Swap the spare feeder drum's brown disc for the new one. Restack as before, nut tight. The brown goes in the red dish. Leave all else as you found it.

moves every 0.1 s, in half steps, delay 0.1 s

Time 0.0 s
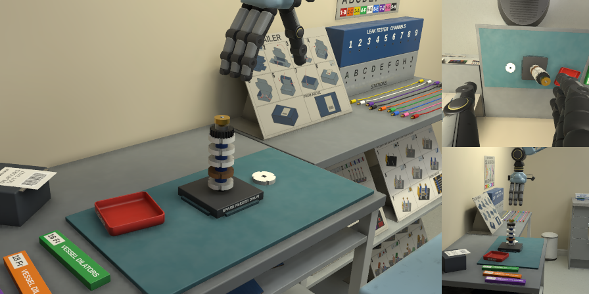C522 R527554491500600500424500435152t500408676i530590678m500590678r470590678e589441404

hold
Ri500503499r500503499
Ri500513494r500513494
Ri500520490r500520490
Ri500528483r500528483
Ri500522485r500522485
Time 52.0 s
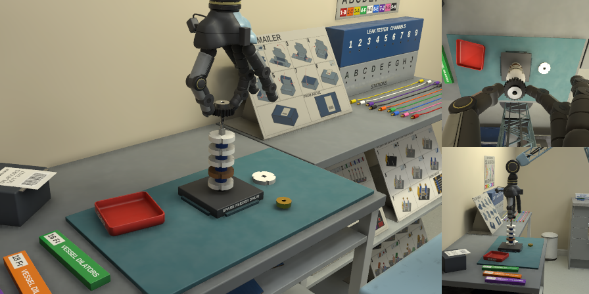C522 R503571477500600500577500564042t500465676i530611668m500531677r470608669e579444410

R445502417i500492505r500492504
R444522414i500492505r500495502
R444530414i500493503r500497501e478504498
R446536415m500478494r500496502
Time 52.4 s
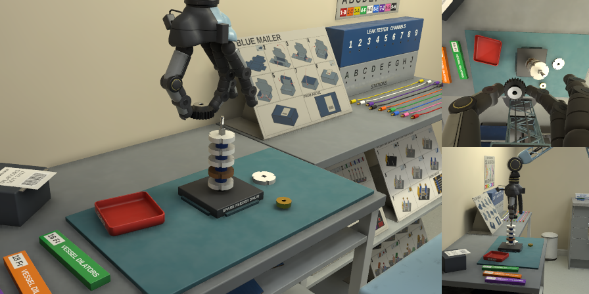C522 R491570458500600500577500564042t500465676i530600674m500531677r470599674e575444405

R447540419
R449548419i500498501
R451554423
R458566434
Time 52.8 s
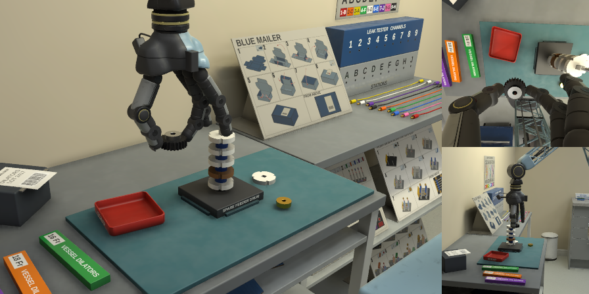C522 R481578443500600500577499564042t500465676i530596675m500531678r470595676e570445405

R463576444
R477590464
R489598485e449532535
R498598498
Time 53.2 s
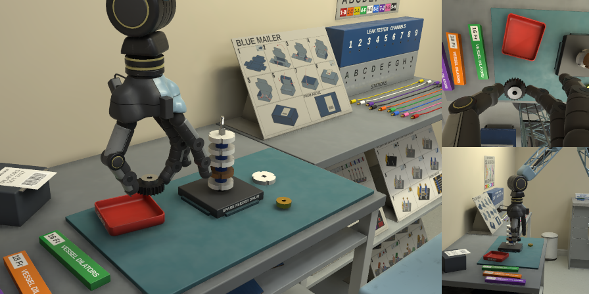C522 R473597431501600500577499564042t500465676i530595676m500531678r470595676e555452410

R502590502
R502574500
R500558500
R502542500
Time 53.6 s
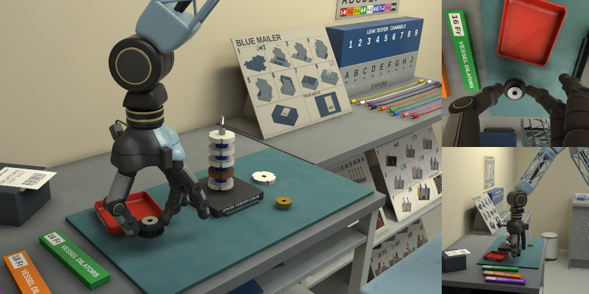C522 R473615431501600500577500564042t500465676i530595676m500531678r470595676e546458416

R502528500
R500512500
hold
hold
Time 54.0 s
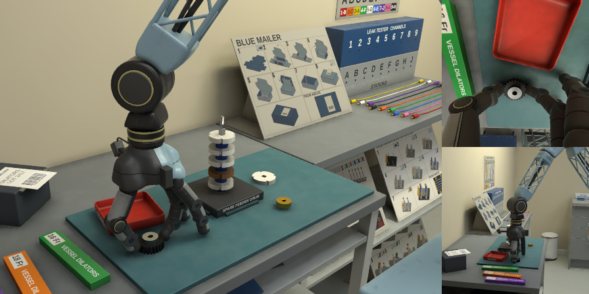C522 R473619431500600500577500564042t500465676i530595676m500531678r470595676e544460416

Rt500511497m500483495
Rt500504499m500494499
R502498500t500499500m500501500
hold
R500498502t500499500m500501500
R500494500
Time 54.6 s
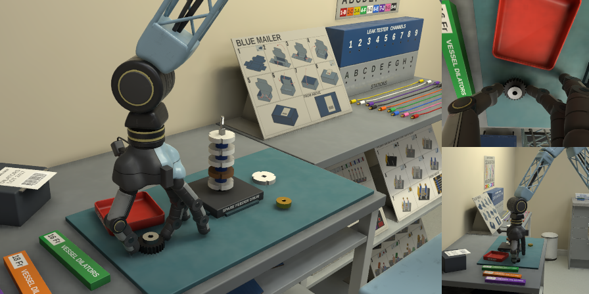C522 R473619431500600500577500564046t500463676i530595676m500533678r470595676e544460416

R500476500t500497500m500502500
R502454500t500493500i500510495m500508500r500510495
R504426504t500493500i500519490m500509500r500517491
R505408509t500495500i500520488m500506500r500517490e558464481
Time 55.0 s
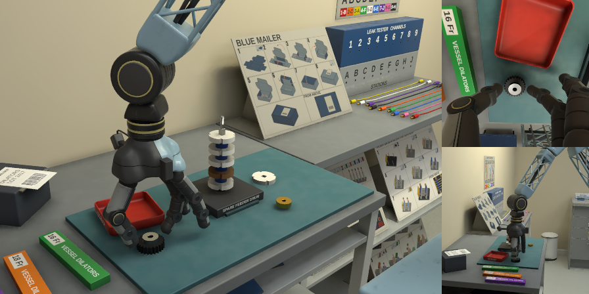C522 R473614431500600500577500564051t500461676i530597676m500535678r470597676e547457415

R510396517i500515490r500515490
R517396530i500510491r500512491
R526400541i500511491r500511491
R534408549i500509492
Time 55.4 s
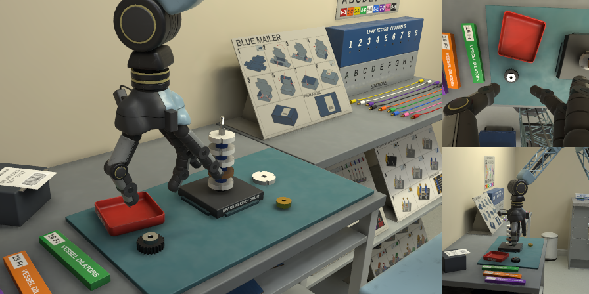C522 R476591436500600501577500564061t500457676i530617664m500541678r470619662e563448408

R538418562r500504496
R544426570
R549436577
R553444581
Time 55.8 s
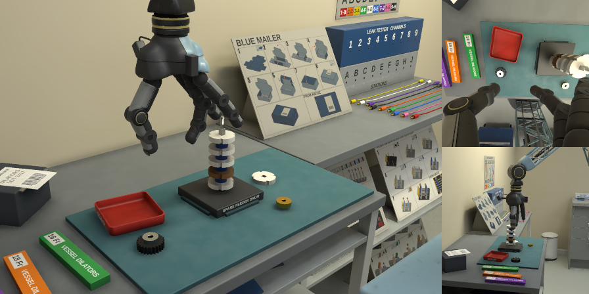C522 R485575449500600500577500564061t500456676i530622659m500541678r470624657e574444404

R554456585
R556468590
R556490590
R555518583e509508537
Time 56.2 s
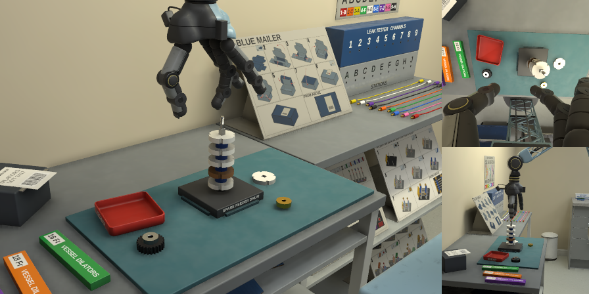C522 R496566467499600500577500564061t500456676i530622659m500541678r470624657e579443406

R540552564
R525574538
R507578515
R502566502
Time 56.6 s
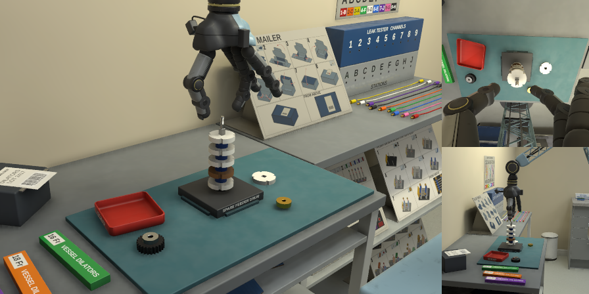C522 R504575478500600499577501564061t500456676i530622659m500541678r470624657e578445413

R500546500
R500530498
R500516498
hold
